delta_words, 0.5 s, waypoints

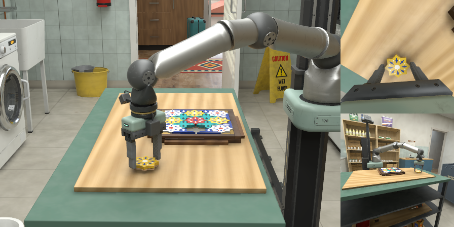R -69 490 1127, 0 100 0, 73 0 68, 72. Camera 529, 0 31 95, 100 1 0

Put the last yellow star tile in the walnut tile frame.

R right 40 up 34 away 64 close 10
